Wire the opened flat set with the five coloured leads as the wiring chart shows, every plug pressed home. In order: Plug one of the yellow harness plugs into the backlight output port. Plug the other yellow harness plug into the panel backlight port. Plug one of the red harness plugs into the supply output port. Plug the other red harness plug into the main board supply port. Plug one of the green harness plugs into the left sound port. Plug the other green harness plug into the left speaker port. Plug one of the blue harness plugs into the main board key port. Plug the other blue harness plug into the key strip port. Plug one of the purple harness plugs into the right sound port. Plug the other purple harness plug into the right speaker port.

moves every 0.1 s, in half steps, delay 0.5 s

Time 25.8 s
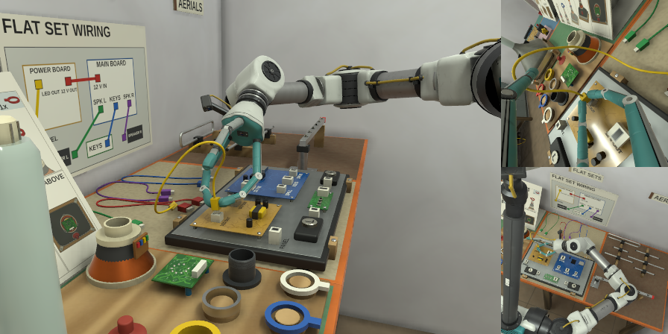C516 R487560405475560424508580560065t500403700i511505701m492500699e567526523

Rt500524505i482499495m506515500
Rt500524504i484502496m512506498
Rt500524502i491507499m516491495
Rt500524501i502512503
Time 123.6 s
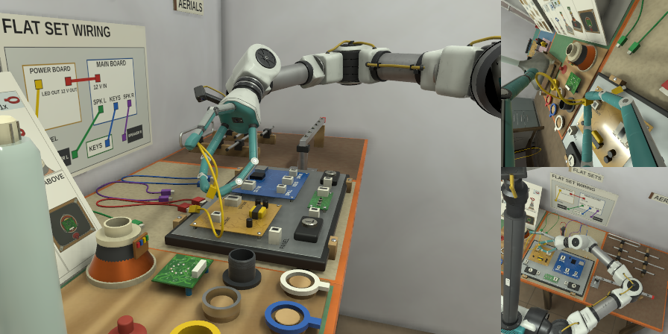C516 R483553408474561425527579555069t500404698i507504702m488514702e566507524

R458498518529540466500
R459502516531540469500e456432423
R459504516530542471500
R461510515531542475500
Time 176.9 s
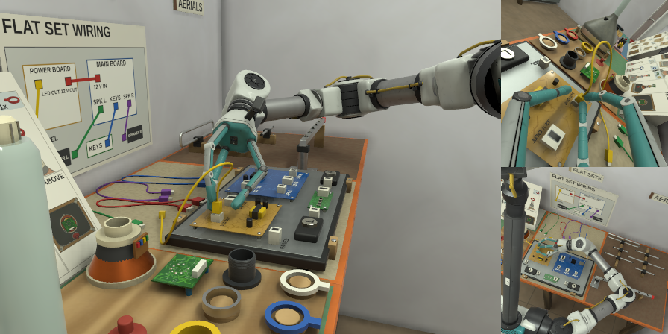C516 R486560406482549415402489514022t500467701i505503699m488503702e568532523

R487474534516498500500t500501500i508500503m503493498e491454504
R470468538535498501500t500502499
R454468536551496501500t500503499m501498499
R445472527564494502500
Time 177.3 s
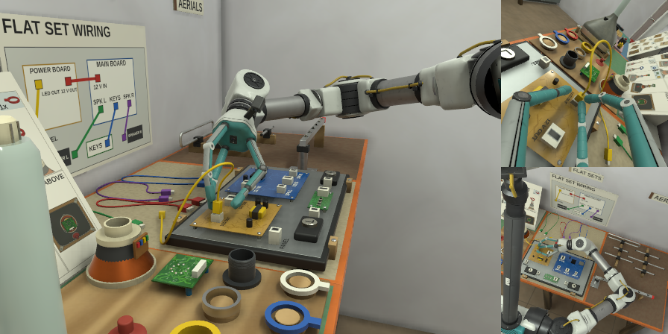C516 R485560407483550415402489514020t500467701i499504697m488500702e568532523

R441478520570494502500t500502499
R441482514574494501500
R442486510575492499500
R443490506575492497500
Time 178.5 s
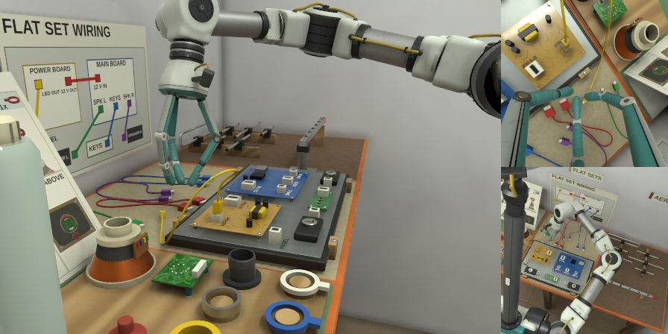C516 R465556421491598480401489491020t500471699i506503700m492488698e541491497

R498508493
hold
hold
hold
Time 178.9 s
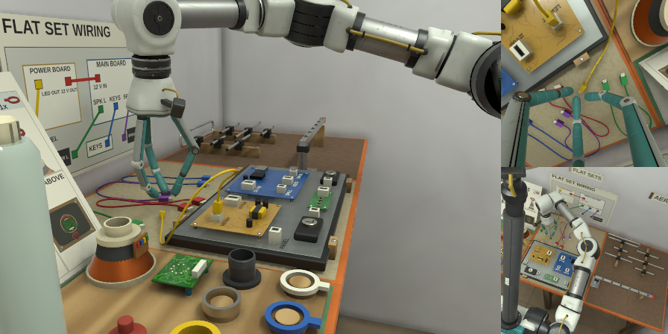C516 R458563420496599515401499483020t500471699i506503700m492488698e530485470

Rt500502500m502516501
hold
hold
hold
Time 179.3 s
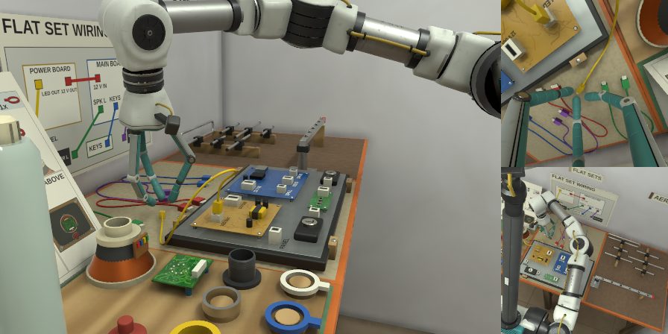C516 R457565420496597523402500482020t500471699i506503700m492488698e527486462

hold
Rm501500500
hold
hold
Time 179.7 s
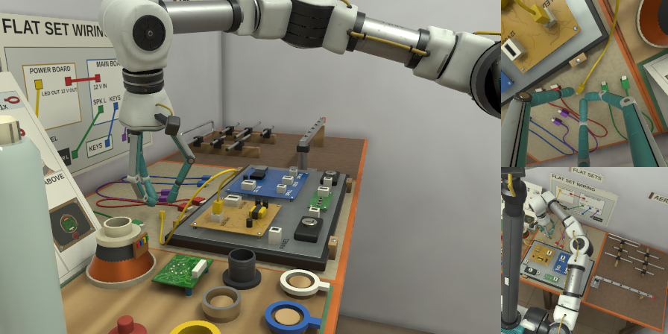C516 R457565419496597522402500482014t500473699i506504700m494502699e527486462

hold
R503514495510502502500
R504528493519504505500
R504536491521506505500
R504534491517504504500
R503526495
R503520497
hold
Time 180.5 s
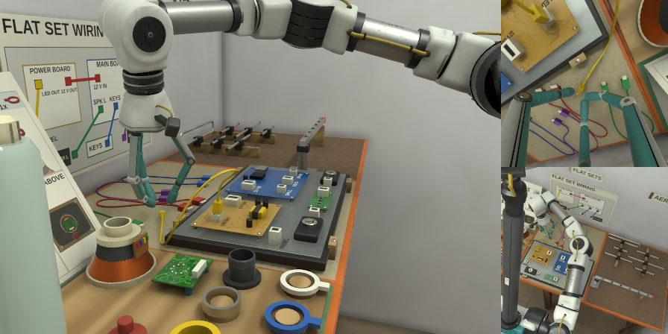C516 R457566420496597524401500483014t500473699i506504700m494503699e527486461

hold
hold
hold
R504498501
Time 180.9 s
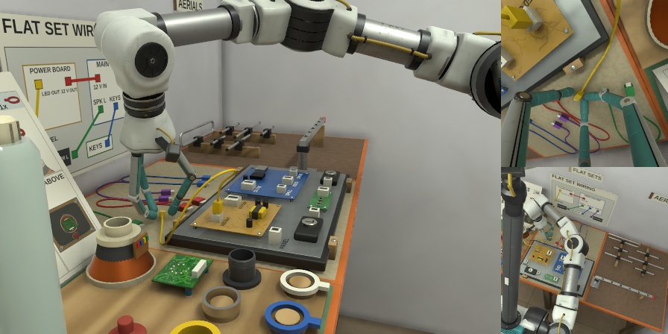C516 R458571419494594533401499485014t500473699i506504700m494503699e526487456

R506498501
hold
hold
hold
hold
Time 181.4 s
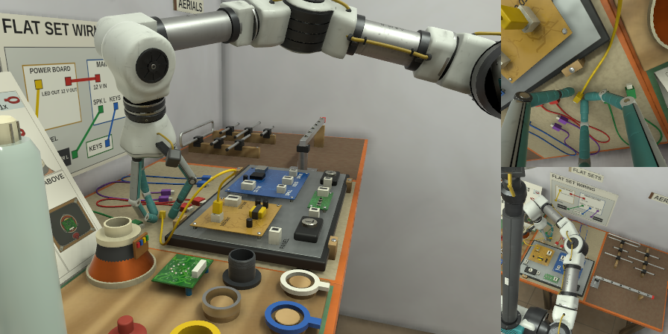C516 R458572419494594533401499485014t500473699i506504700m494503699e526488456

hold
hold
R502496499
hold
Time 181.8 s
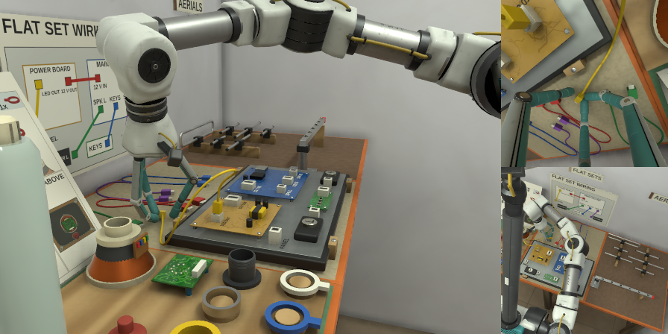C516 R458572419494594533401499485014t500473699i506504700m494503699e526488457

hold
Rt500507500
Rt500512500
Rt500512500
Rt500513499
Rt500513499i499498499m500498500
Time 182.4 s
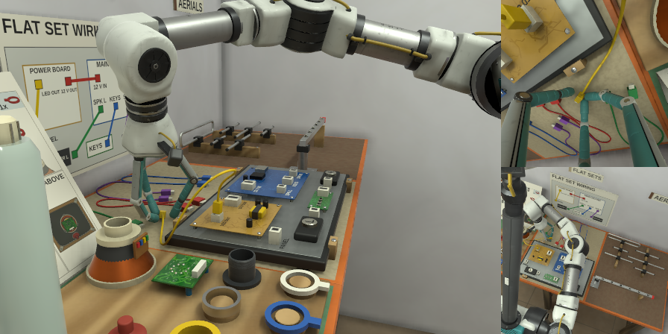C516 R458572420494594533401499485014t500473699i506504700m494503699e526487457

Rt500514498i498495498m500496500
Ri497491497m501492499
Ri496488496m502489498
Ri496485495m502487497
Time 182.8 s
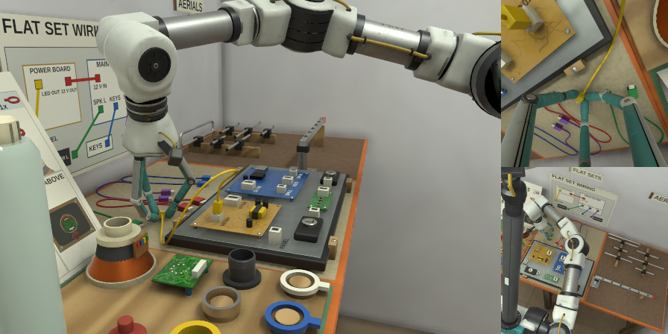C516 R458572420494594533401499485008t500483700i506505700m494504699e526487457

Ri496483495m503485496
hold
hold
hold
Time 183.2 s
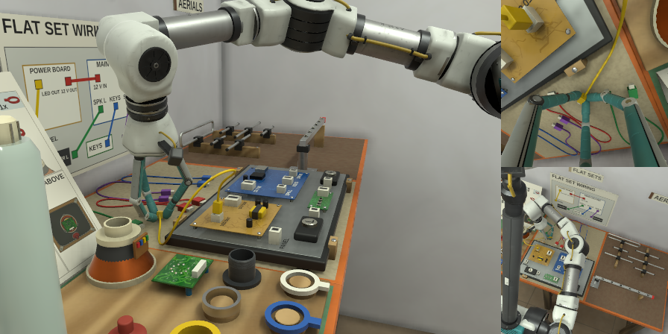C516 R458572420494594533401499485007t500487701i506507700m494506700e526487457

R502480499
R502458499501502502500
R507426498499514512500
R518404494496526524500
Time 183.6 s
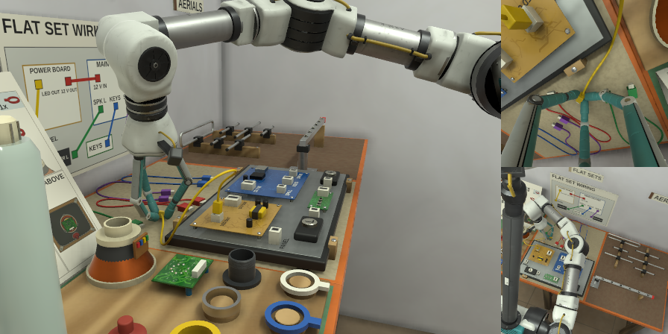C516 R458572419494594533401499485007t500484702i506503699m494503700e526487457

R534398488491540535500
R548400483487550544500e542414544
R562414477484558547500e548416545
R569428472481560551500e550422546
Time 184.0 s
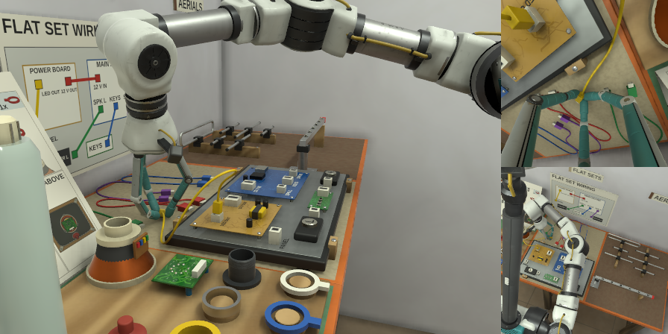C516 R458570420494594533401499485007t500483703i506502699m494502699e526486457

R576444470477560550500e549432542
R578454469473560549500e545442534
R580464469469558548500
R581470467467558547500
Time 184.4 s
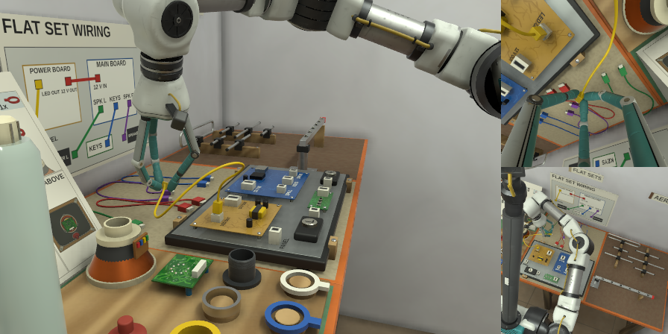C516 R461555418485594532402483503007t500483703i506502699m494502699e531475462

R581476465463556546500
R580484463461556546500
R580492461457556545500
R579498458456554542500
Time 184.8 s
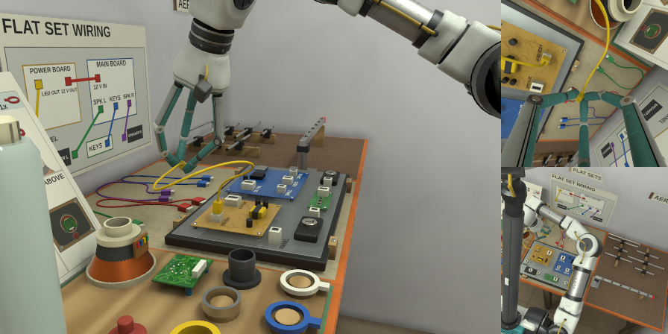C516 R471545414469591529416460536007t500483703i506502699m494502699e539463468

R579504456454552542500
R580512455450550541500
R581520451448548540500e496488460
R583528449446546540500e480504451
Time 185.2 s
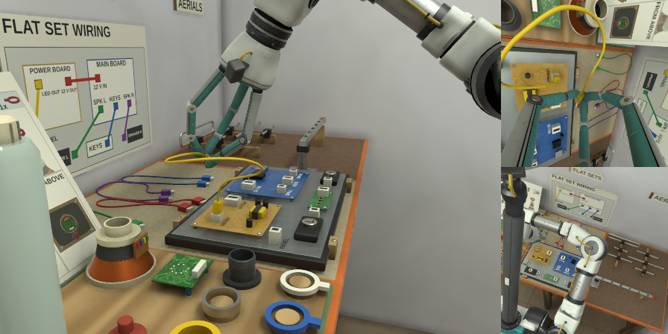C516 R483541409454585524444451567007t500483703i506502699m494502699e546455471

R582540447442546539500e466518433
R579554450442542539500e458526413
R562566460450534533500e455534410
R542572472461524523500e460540415
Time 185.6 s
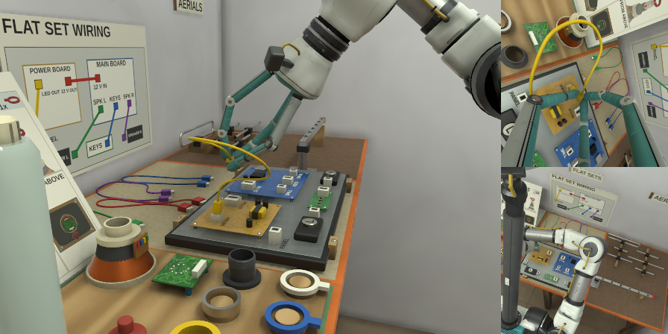C516 R494541402440578519477461589007t500483703i506502699m494502699e550449469

R522554485476516514500e468532446
R510532492
R505512497
hold
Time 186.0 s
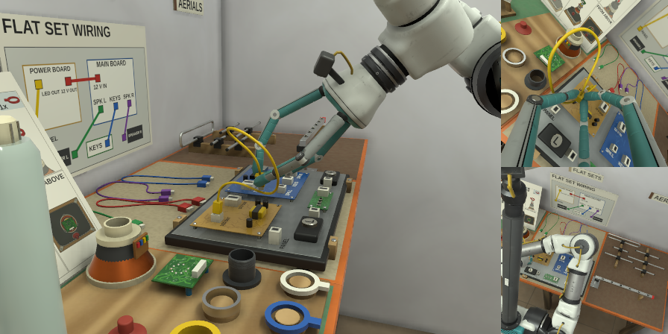C516 R506546394428568514507487599007t500483703i506502699m494502699e546450458

hold
hold
R504504501493492496500
R503510503487486493500
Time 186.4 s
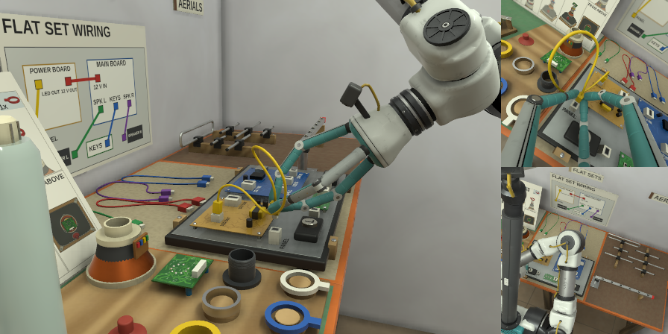C516 R510555391423562511518505598007t500483703i506502699m494502699e541454447

R503514505487488493500
R499512504491492494500
R500510500
R498508500
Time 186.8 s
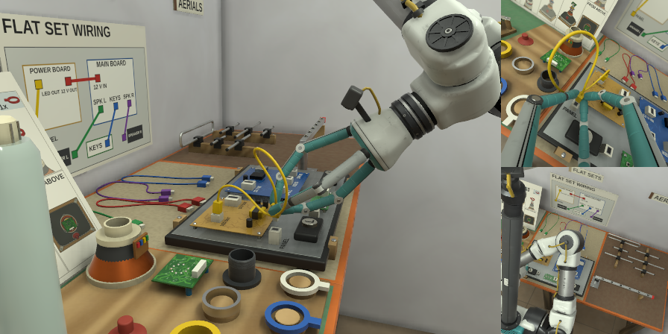C516 R511556391422562511518506598007t500483703i506502699m494502699e540455447

R499506498
R499504498
R499504498
R500504498
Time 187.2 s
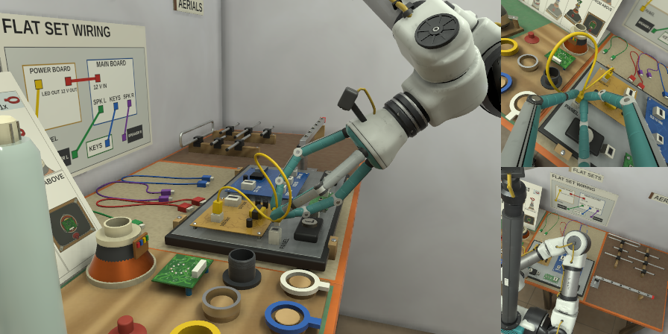C516 R511558391424565503513511598007t500483703i506502699m494502699e540456454

R500504498
hold
hold
hold
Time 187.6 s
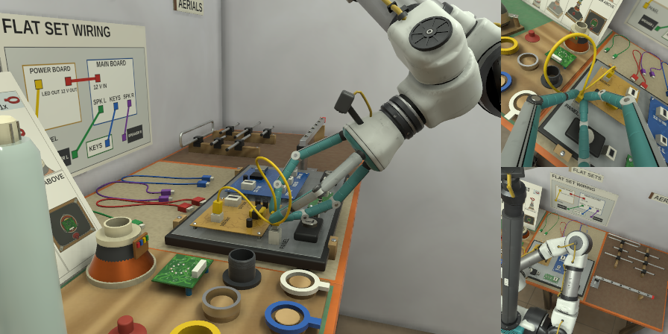C516 R510559391425566502513512598006t500483703i506501699m494502699e540457456

R500504498
R500506498
R500510498
R500510498
